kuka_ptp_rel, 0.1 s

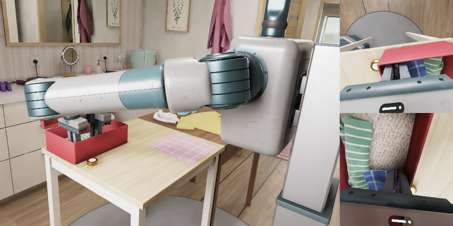R joints 72 -2 -80 53 -108 83 142, 703 86 24, 0 9 -100, -100 -2 0, 15. L joints 78 29 -93 75 84 -75 -42, 705 178 26, 1 -9 -100, 100 2 1, 15. Torso joints 720. Base. Camera -161 769 534, 55 -78 -30, -80 -59 7

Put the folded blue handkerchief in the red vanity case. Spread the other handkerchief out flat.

R: PTP_REL {A1 0.17, A2 0.08, A3 0.07, A4 0.25, A5 0.09, A6 0.21, A7 0.14}
L: PTP_REL {A1 0.22, A2 0.08, A3 0.10, A4 0.22, A5 0.10, A6 -0.25, A7 0.12}
